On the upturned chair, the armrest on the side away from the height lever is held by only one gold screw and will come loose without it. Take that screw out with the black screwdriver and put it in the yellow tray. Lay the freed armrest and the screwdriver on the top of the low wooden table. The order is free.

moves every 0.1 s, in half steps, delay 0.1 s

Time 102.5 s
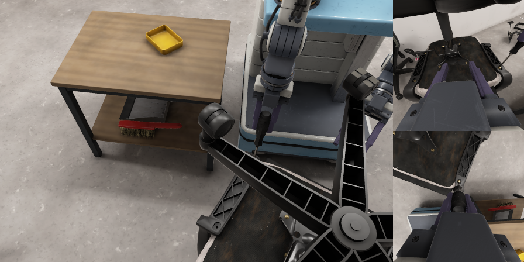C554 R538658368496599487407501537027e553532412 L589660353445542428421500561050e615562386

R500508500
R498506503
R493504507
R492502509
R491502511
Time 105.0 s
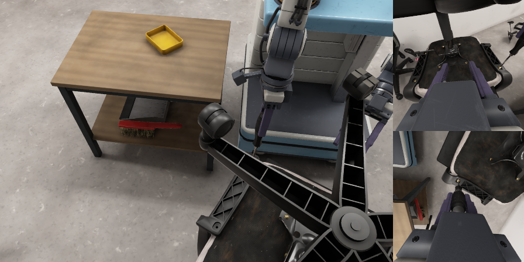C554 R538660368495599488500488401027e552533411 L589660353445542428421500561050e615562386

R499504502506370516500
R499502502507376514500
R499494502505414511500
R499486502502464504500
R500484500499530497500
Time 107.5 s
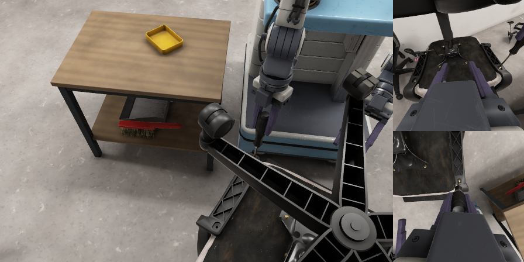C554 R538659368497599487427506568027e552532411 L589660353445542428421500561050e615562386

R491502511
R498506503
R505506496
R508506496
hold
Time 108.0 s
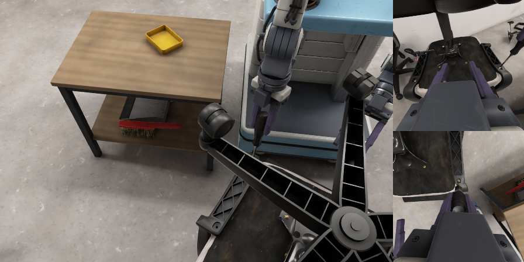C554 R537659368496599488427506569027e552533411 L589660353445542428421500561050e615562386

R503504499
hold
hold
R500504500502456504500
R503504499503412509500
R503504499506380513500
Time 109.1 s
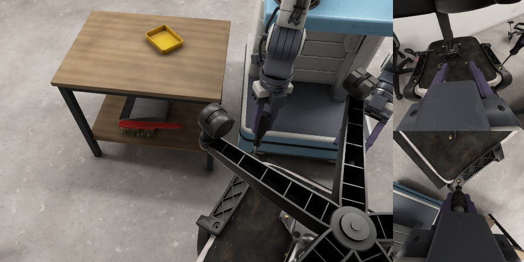C554 R538659368496599488407492465027e552533411 L589660353445542428421500561050e615562386

R502504501506370516500
R502504501506368516500
R501504503506368516500
R501504503506368516500
R499504502506370516500
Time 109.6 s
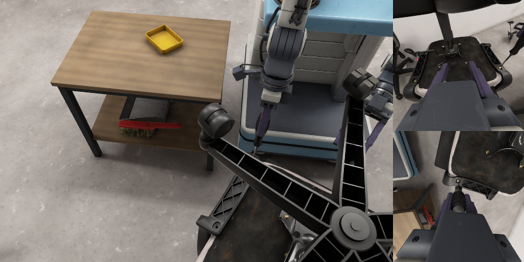C554 R538659368496599487480487403027e552533411 L589660353445542428421500561050e615562386

R499504502506370516500
R499504502506370516500
R499502502506376516500
R500494500504414512500
R500486500501464506500
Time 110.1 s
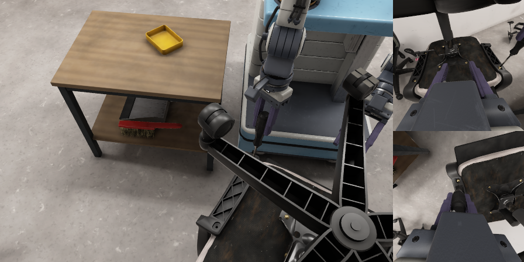C554 R538659369496599487570494428027e552532411 L589660353445542428421500561050e615562386

R500484500499530497500
R500490500498582489500
R501498498495614485500
R501500498495624485500
R501500498495628485500
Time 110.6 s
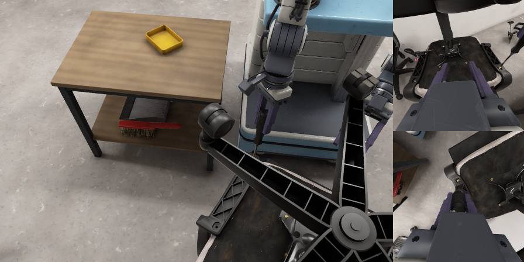C554 R538658369496599488535490407027e553531412 L589660353445542428421500561050e615562386

R501500498494628484500
R500500500494630484500
R500500500494630484500
R500500500495630485500
R501502498495628485500
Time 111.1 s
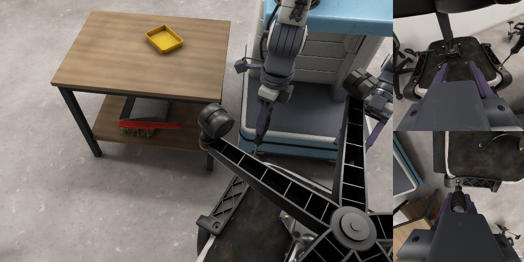C554 R538658368496599488440488421027e553532412 L589660353445542428421500561050e615562386

R499502497494628484500
R499500497494628484500
R498500499494628484500
R500500500495628482500
R500502500494628484500
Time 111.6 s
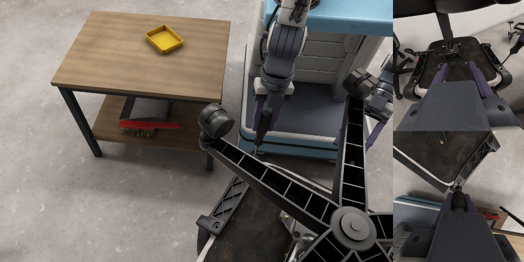C554 R538658368496599488400497508027e553532412 L589660353445542428421500561050e615562386

R500502500495620485500
R500504500497582491500
R500506500499542494500
R498506503
R494504506
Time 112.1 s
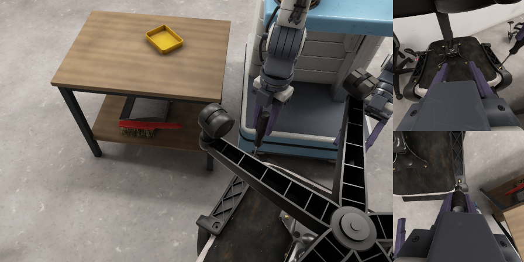C554 R538659368496599487427506568027e552532411 L589660353445542428421500561050e615562386

R492502509
R491502511
R498506503
R505506496
hold
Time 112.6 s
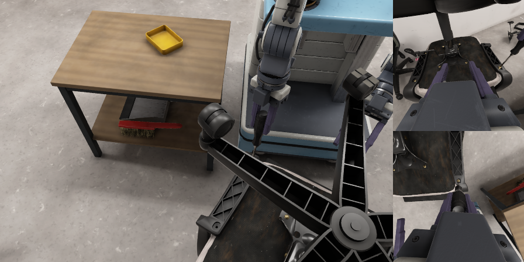C554 R537659369497599487427507568027e551532412 L589660353445542428421500561050e615562386

R504504498
hold
hold
R503504499502456504500
R503504499503412509500
R503504499506380513500
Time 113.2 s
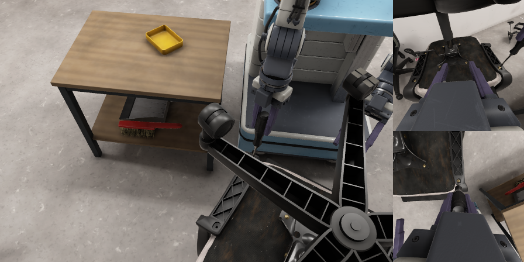C554 R538659368496599488423505564027e552533411 L589660353445542428421500561050e615562386

R503504499505372515500
R502504501505370515500
R502504501505370515500
R502504501507370514500
R502504501506370516500
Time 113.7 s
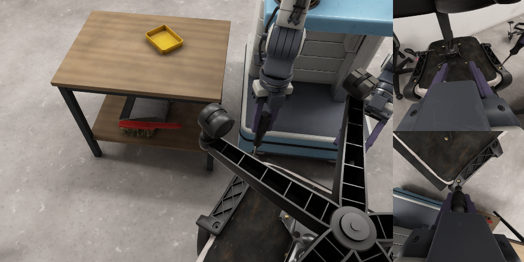C554 R538659368496599487403493475027e552533411 L589660353445542428421500561050e615562386

R502504501506370516500
R502504501506368516500
R502504501506368516500
R501504503506368516500
R501504503506370516500
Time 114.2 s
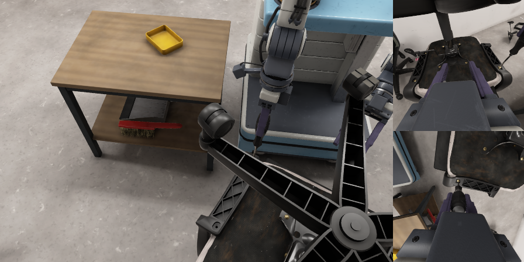C554 R538659368496599488470487405027e552533411 L589660353445542428421500561050e615562386

R501504503506370516500
R499504502506370516500
R499504502506376516500
R499504502505414511500
R499504502503456507500
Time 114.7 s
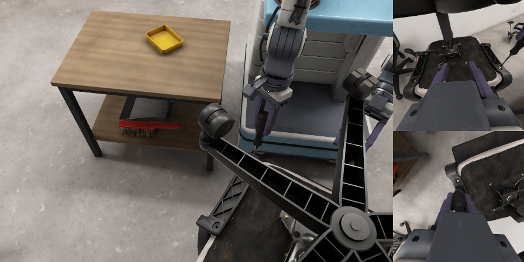C554 R538659369496599488564493423027e552532411 L589660353445541428421500561050e615562386

hold
hold
hold
R500490500
R499476502
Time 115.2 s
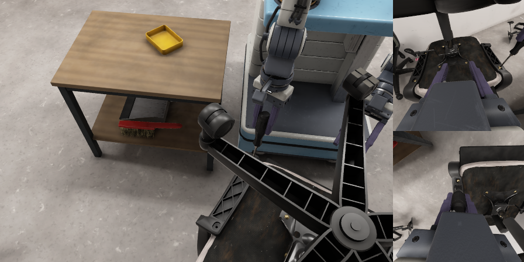C554 R538659369495599488577496437027e552532411 L589660353445542428421500561050e615562386

R494464508506510499500
R489462517511522498500
R485476523516534498500
R484488528517538499500
R485498531518540502500
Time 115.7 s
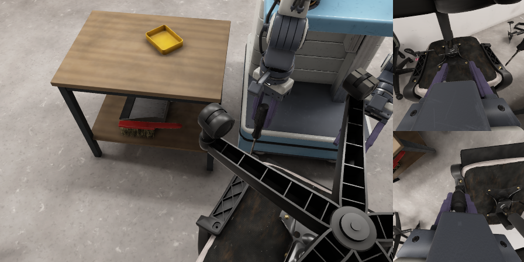C554 R536653371495600494570499428027e553530415 L589660353445542428421500561050e615562386

R483500529519540503500
R483500529520540506500
R483500529521540509500
R482498531521540512500
R482498531520538513500
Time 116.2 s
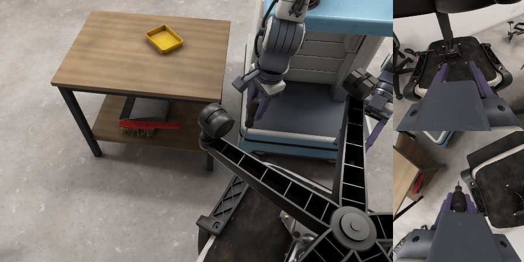C554 R533653378493599510544512411027e552531413 L589660353445542428421500561050e615562386

R482498531519538515500
R483498529519538518500
R483500529521536519500
R482500531520536520500
R479500532521534523500
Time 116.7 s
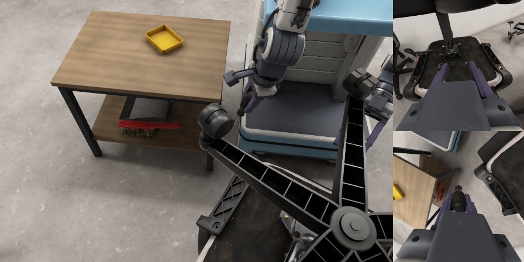C554 R529653385487595529513530406027e551534409 L589660353445542428421500561050e615562386

R479500532520532525500
R481502533520532528500
R481502536520530528500
R479504536522528529500
R479506536521528530500
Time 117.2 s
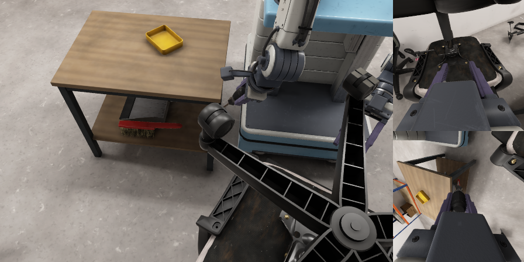C554 R524653392479586547482544412027e551539403 L589660353445542428421500561050e615562386

R479508539521526530500
R479508539521526530500
R478510541522524532500
R477512542521522533500
R476514544523520534500
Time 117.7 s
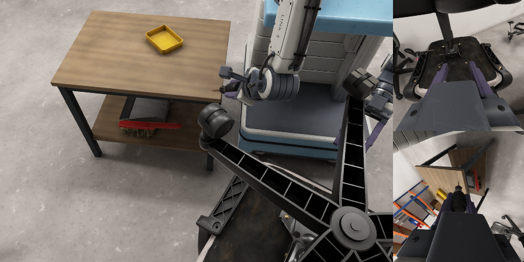C554 R519655401473571565454550427027e548548396 L589660353445542428421500561050e615562386

R476516547523520534500
R475520548523520534500
R475524553523518534500
R473528556524518533500
R473532559526518534500
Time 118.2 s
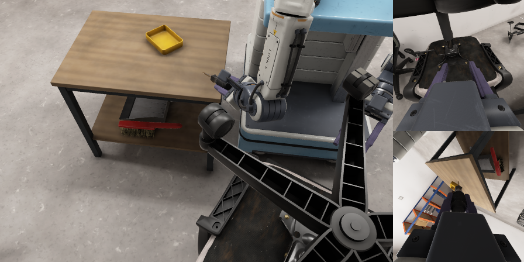C554 R514659411468549581431546445027e544561389 L589660353445542428421500561050e615562386

R470536564526518534500
R469542568526518534500
R467546572524518533500
R468550574522518532500
R468552574520520535500
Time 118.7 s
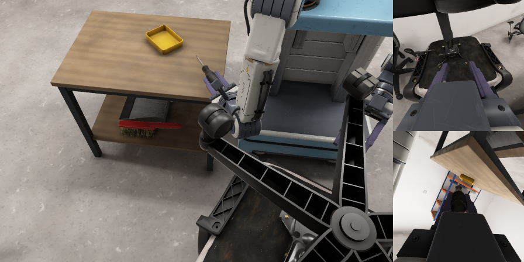C554 R507668426471524593413534464027e534582385 L589660353445542428421500561050e615562386

R468552574517520535500
R470554567514518533500
R475554556513514528500
R486552536508508517500
R493546517503502509500
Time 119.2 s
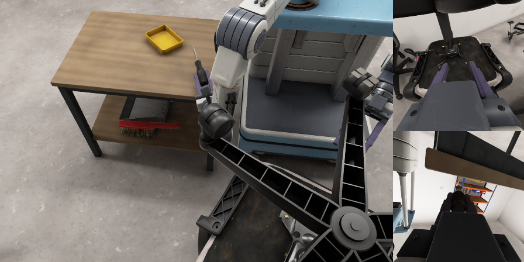C554 R500680442482505598403514482027e520605392 L589660353445542428421500561050e615562386

R498536506
R500528500500500500517
R500516500500500500500
hold
hold
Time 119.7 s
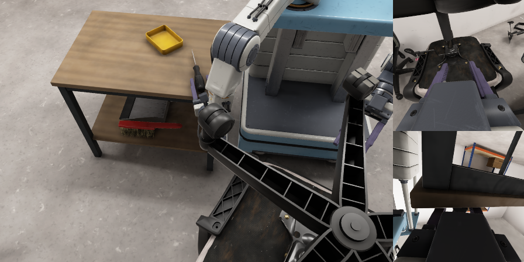C554 R499688444483502599402511483044e520615394 L589660353445542428421500561050e615562386

hold
hold
R501478496500500500510
R503458488497500501500
R511450469489502502500
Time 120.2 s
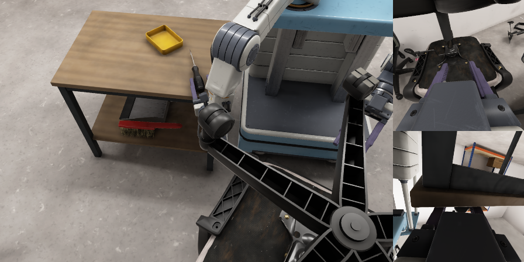C554 R499686443483502599402510483054e519614394 L589660353445542428421500561050e615562386

R520456451477504506500
R528478439466506508500
R533498436460510510500
R534514434460512510500
R534518431460512510476
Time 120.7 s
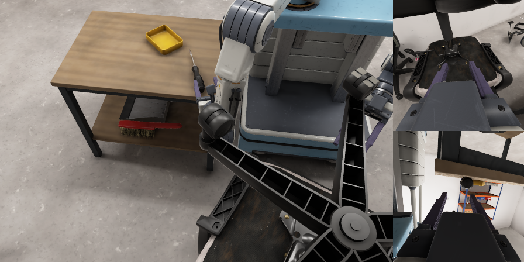C554 R504680432486523596401502486054e524597389 L589660353445542428421500561050e615562386

R534520431458514508500
R534518431458516508500
R534518431458518508500
R535518429460518507500
R536518428460518507500
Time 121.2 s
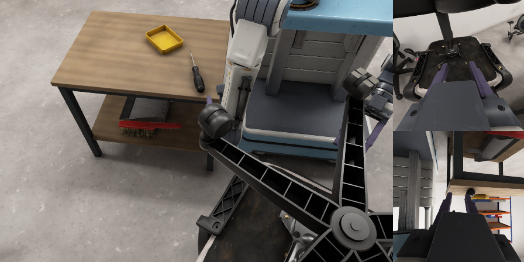C554 R512684416494551586400492498030e529585387 L589660353445542428421500561050e615562386

R536516428460518507500
R537516426462520506500
R535516425462522506500
R535516422462524506500
R536514421462524506500
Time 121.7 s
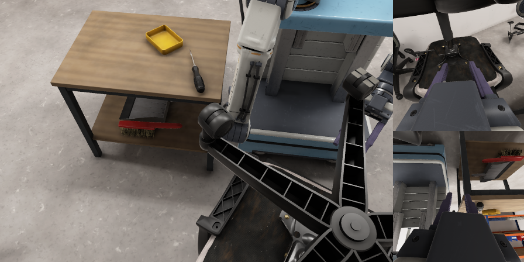C554 R520688400503574567402489516030e533576387 L589660353445542428421500561050e615562386

R537516419463524505500
R538516417463524505500
R539514416463526505500
R540514414463526505500
R538514413463526505500
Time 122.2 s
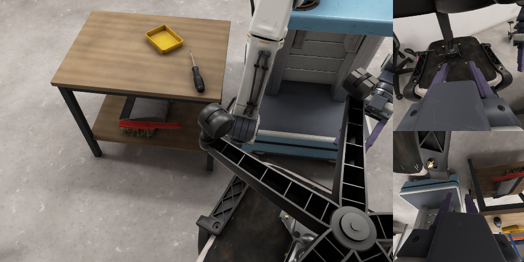C554 R529692381509590542408492538030e537571387 L589660353445542428421500561050e615562386

R537514414466526504500
R532510426472522503500
R525506444479518503500
R515504467487510501500
hold
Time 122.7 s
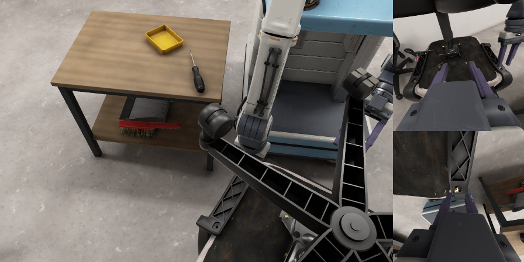C554 R536694365512597519416500554030e541569387 L589660353445542428421500561050e615562386

R501500496497502501500
R500500500
hold
hold
R500504500
R500510500
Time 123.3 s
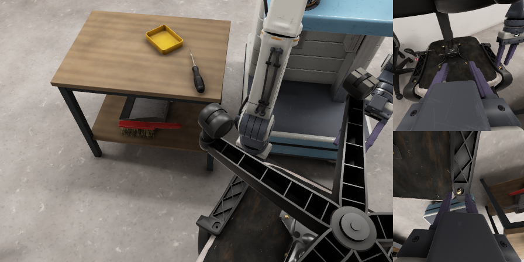C554 R536694364512598517416500555030e541568386 L589660353445542428421500561050e615562386

R500518500
R499522502
R499520502
R499516502
R500510500
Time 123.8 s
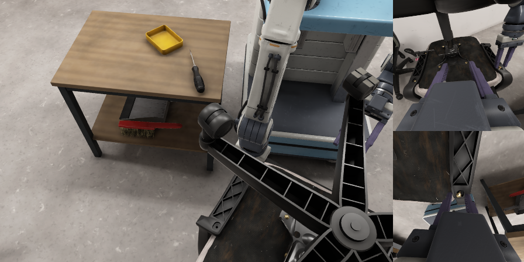C554 R536698364512598517416500555030e541571385 L589660353445542428421500561050e615562386

hold
hold
R500502500500500500470
hold
hold
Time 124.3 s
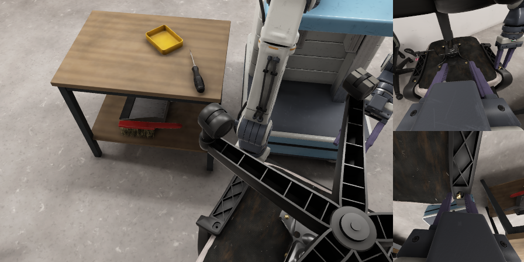C554 R536699364512598517416501555022e541572385 L589660353445542428421500561050e615562386

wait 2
R500494500
R500484500
R500468500
R500458500
R502462501
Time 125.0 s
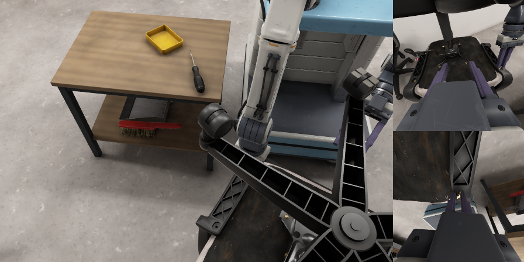C554 R536697364512598517416500555012e541570386 L589660353445542428421500561050e615562386

R500470500
R500482500
R500492500
hold
hold
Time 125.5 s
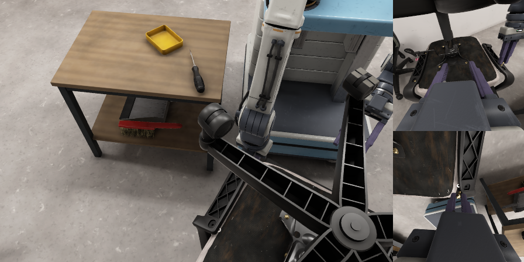C554 R536691364512598517416500555012e542565388 L589660353445542428421500561050e615562386

hold
hold
hold
hold
hold
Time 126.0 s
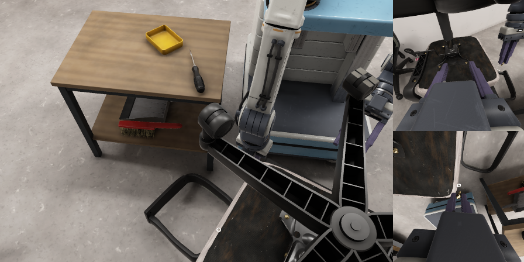C554 R536691364512598517416500555012e542565388 L589660353445542428421500561050e615562386

hold
hold
hold
hold
hold
